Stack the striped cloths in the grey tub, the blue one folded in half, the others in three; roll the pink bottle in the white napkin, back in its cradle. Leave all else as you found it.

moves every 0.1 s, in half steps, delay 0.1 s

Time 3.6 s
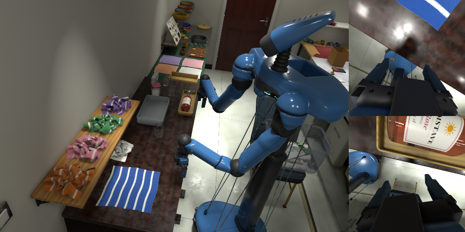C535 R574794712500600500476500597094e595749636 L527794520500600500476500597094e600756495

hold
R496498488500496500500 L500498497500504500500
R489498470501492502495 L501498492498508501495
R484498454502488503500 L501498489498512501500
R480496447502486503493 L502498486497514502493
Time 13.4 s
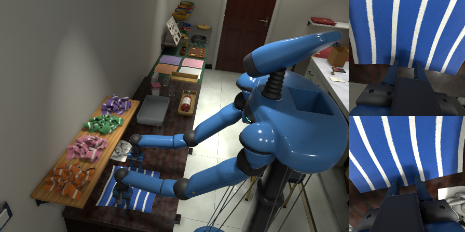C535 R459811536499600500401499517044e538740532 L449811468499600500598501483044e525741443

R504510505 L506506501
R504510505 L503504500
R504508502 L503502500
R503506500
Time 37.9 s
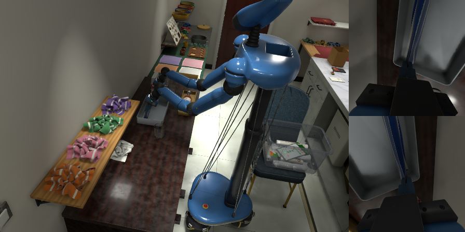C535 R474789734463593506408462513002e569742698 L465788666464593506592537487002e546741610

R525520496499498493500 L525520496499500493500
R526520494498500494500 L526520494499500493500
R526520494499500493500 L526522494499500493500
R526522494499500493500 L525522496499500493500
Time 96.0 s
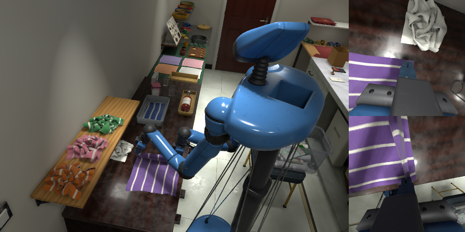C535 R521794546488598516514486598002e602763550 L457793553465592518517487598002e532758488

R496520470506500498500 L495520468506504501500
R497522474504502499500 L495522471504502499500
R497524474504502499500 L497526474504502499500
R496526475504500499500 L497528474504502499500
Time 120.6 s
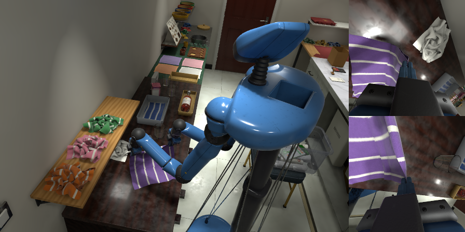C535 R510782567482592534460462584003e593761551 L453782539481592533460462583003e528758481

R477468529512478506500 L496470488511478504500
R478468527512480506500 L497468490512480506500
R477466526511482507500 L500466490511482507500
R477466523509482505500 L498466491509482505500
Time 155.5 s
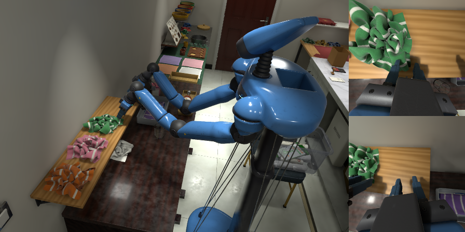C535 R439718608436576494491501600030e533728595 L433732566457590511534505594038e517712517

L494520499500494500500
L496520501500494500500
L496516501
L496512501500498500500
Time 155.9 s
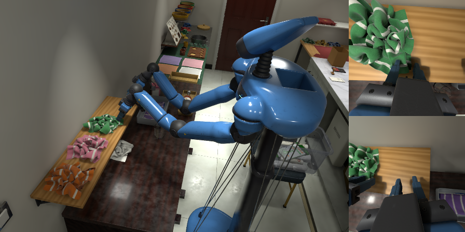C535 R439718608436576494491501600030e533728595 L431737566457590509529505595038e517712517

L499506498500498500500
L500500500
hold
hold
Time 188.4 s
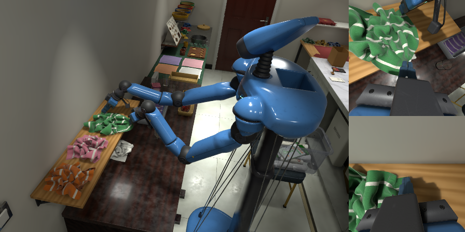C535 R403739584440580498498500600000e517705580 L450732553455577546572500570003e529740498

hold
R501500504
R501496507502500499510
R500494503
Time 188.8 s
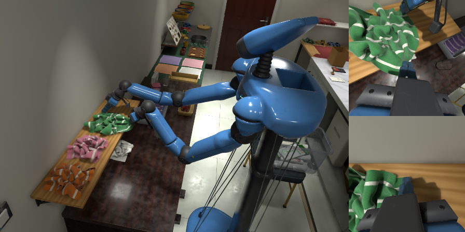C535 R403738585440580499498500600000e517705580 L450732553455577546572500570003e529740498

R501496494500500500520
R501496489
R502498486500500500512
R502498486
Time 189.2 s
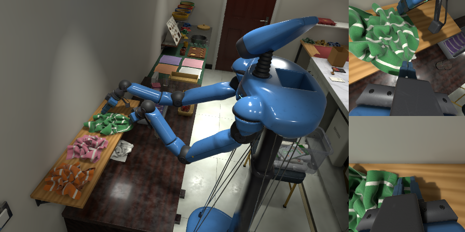C535 R403738583440580499498500600027e517705580 L450732553455577546572500570003e529740498

R501500489
hold
R502502499
R500504500
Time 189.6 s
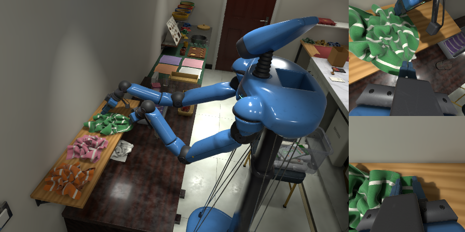C535 R403738582440580499498500600030e517706579 L450732553455577546572500570003e529740498

hold
hold
hold
R500502497
R501502494
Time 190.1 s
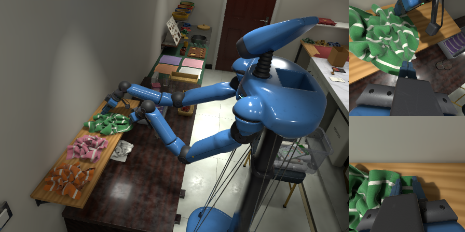C535 R403739582440580499498500600030e517705579 L450732553455577546572500570003e529740498

R502506493
R502510496
R502512499 L500500500
hold
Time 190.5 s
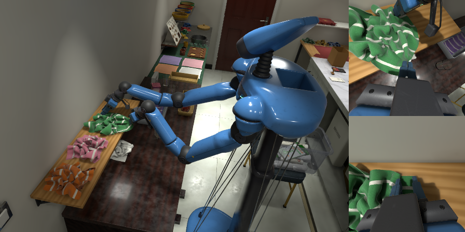C535 R403739581440580499498500600030e517706578 L450732553455577546572500570003e529740498

hold
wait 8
R502510499
R502510499499500498494
hold
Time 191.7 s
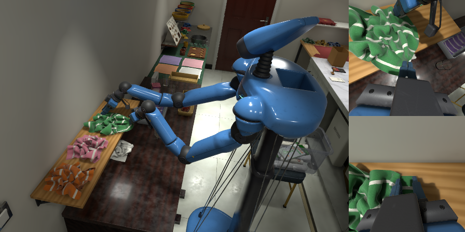C535 R403739581439579499498500600030e517706578 L450732553455577546572500570003e529740498

hold
hold
R500512497500500497490
hold
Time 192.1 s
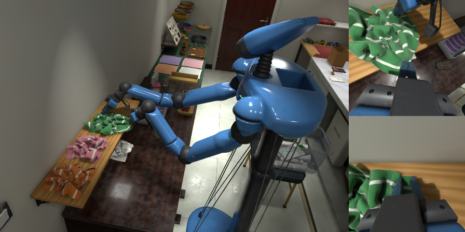C535 R403739581439579499498499600018e517707578 L450732553455577546572500570003e529740498

R499510498499500498505
hold
hold
hold
R500512500
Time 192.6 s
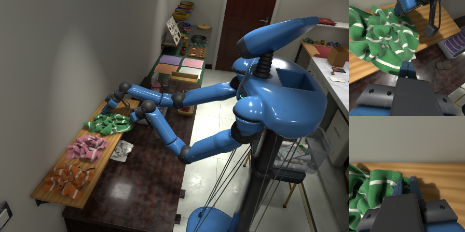C535 R403739580439579499498499600021e517706578 L450732553455577546572500570003e529740498

R500512500
R500512500499500498495
hold
hold
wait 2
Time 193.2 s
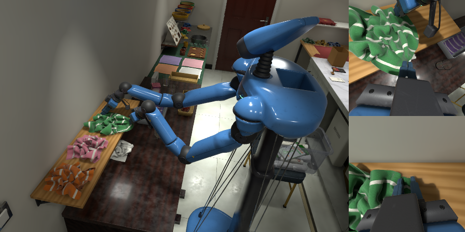C535 R403739580439579499498500600021e517707578 L450732553455577546572500570003e529740498

hold
R500512500499500496496
R500512497
hold
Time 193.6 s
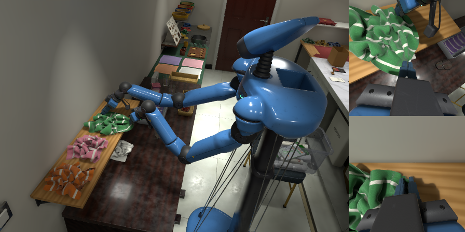C535 R403739581439580499498500600013e517706578 L450732553455577546572500570003e529740498

hold
R502514499499500498497
R500514497499500498497
hold
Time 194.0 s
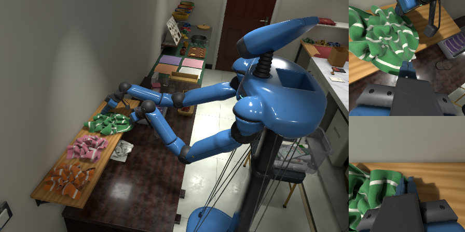C535 R403739580439579499499500600010e517706578 L450732553455577546572500570003e529740498

hold
R499512498500500497495
R500514497500500497495
hold
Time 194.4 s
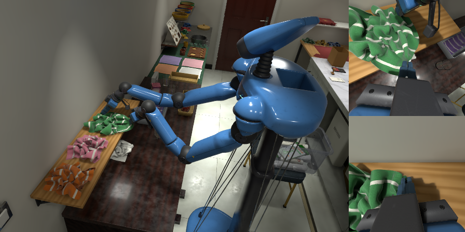C535 R403739580439579500499499600002e517706578 L450732553455577546572500570003e529740498

R500512500
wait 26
R500510500
hold
R500512500
hold
hold
hold
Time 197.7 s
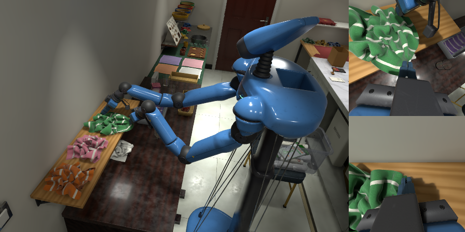C535 R403739580439579500499499600002e517706578 L450732553455577546572500570003e529740498

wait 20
R504502502498500497500 L499496498498502501500
R507494505496502498500 L499490498497502502500
R507484509496504501500 L500486500498502504500
R509474511496506501500 L503482500497504505500
R512470511496506501500 L506480498497504505500
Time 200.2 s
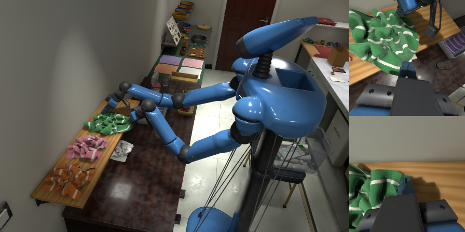C535 R404737581440580499500501600002e518708578 L450731553454577545572502569003e529739498

R514468512496506501500 L506480498497504505500
R514468512494506499500 L503480498495504507500
R513468513494506499500 L503478498495504507500
R513468513494508499500 L503478498495506507500
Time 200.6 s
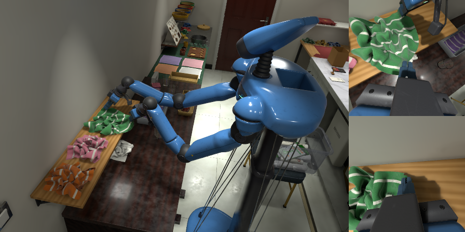C535 R407730584440580499505506600002e518709580 L451726552452576544574509566003e528738499

R516470513494508499500 L503478498495506509500
R516470513494508502500 L503478498495506509500
R518472513494508502500 L503478498493504508500
R520474512493510501500 L505478496493504508500
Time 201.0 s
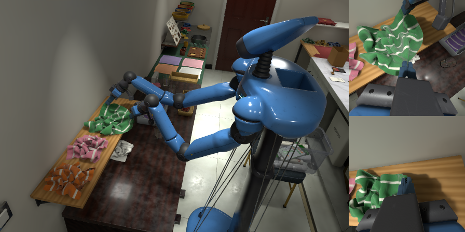C535 R410724587439579499511510599002e519709581 L451722552450575543576515563003e527737500

R521476514491512502500 L505480496493506508500
R522478515491512502500 L503482498493508511500
R524478517490514503500 L502480496493506511500
R527478517490516503500 L503480495493506511500
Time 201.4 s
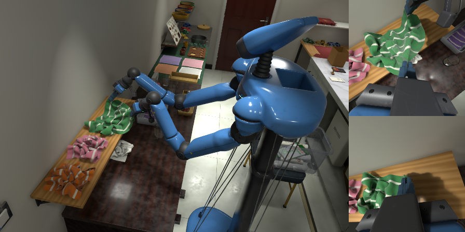C535 R415718590438578499520517597002e521713584 L452717551446573542578524558003e527736502

R529478518487518503500 L506480495490508510500
R531478516485518504500 L506478495489508512500
R532478518487520506500 L503478495490508513500
R535480518487520506500 L503480495490508513500
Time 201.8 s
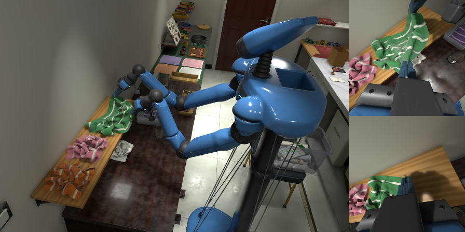C535 R421714593436577500531526592002e522716585 L452713550443572540578533553003e527735502

R535480518487520506500 L503480495490508513500
R534480517487520506500 L503478495490508513500
R534480517485520507500 L503478495488508514500
R535480518485520507500 L506480495488506514500
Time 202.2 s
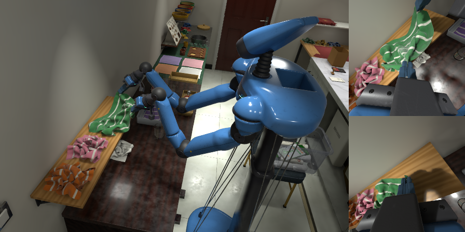C535 R428709598432574502543537583002e525721587 L453708549438569538577545545003e527735503

R537480517484520505500 L506480495490506513500
R534478514485518507500 L505480496490506513500
R534480511486518508500 L505478496488504514500
R533480509486516508500 L505480496488504514500
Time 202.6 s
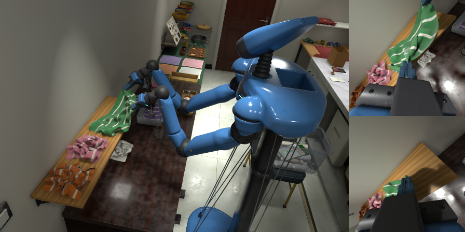C535 R437704602429570504553550569002e529725589 L454703548432565535574557536003e528734506

R533480509485514510500 L505480496490504513500
R532480508485514510500 L505478496490504513500
R533478507485514510500 L507478497488502514500
R535476505486514511500 L507478497487502516500
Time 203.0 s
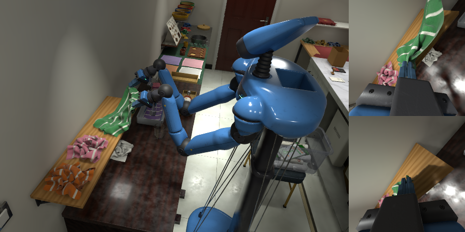C535 R443700603425566505556560558002e531728591 L455699547428561532569566530003e528734507

R535476503484514512500 L507476497487502516500
R537476501483512514500 L509474498487502516500
R537476501484514515500 L509474498487500516500
R537474501484514515500 L509474498485500517500
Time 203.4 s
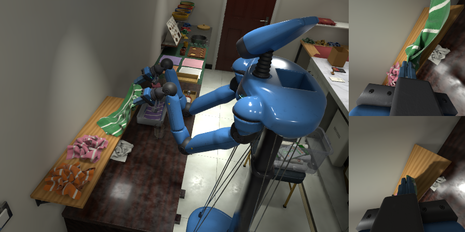C535 R451695604419559505555571544002e534731592 L457694547421555528561576522003e530734509

R537474498484514515500 L510474500485502517500
R537476498484514515500 L510476500484502515500
R534476498484514515500 L510476497484500515500
R534478498484512515500 L510476497487500516500
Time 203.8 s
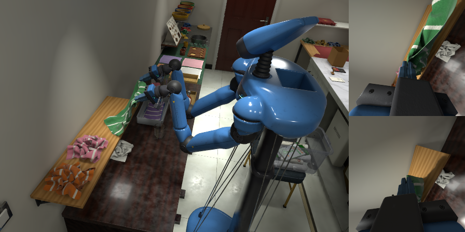C535 R459690604414550508550582529002e538735592 L459689546416548523552585512003e532734512

R533478497486512514500 L509478498487500516500
R530480496487512513500 L507480499487500513500
R527482499487510513500 L509482498489502512500
R524482498489510512500 L509482498490502513500
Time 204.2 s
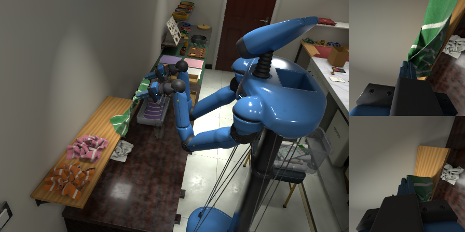C535 R467685604410541511542589514002e540738592 L460684546411541518542591503003e535734515

R522484498490508510500 L507484499490500510500
R519488498492506509500 L504488499492500509500
R514490499495506507500 L503490500495500507500
R507494499 L503496500497500502500
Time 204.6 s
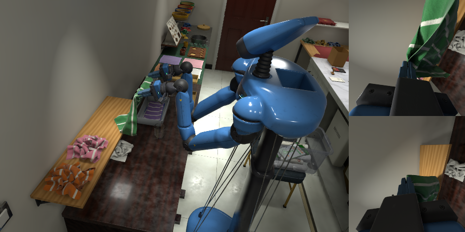C535 R471682604407535514536593505002e542739591 L462680546408535516535594496003e536734516

hold
L500500500
hold
R502498499498500501500
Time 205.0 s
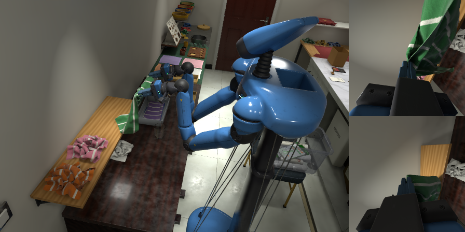C535 R472681604407534515535594503002e542740591 L462680546407535516534594495003e537734516

hold
hold
hold
R500500500
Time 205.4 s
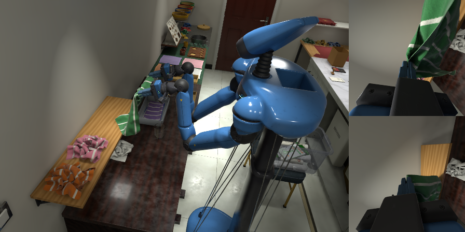C535 R472681604407533515534594503002e542740591 L462680546407535516534594495003e537734516

hold
hold
hold
hold
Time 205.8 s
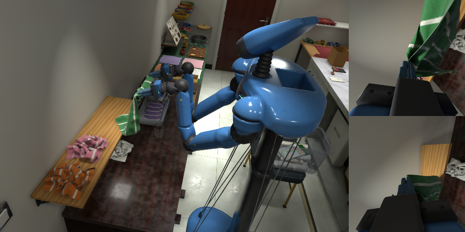C535 R472681604407533515534594503002e542740591 L462680546407535516534594495003e537734516

hold
hold
hold
hold
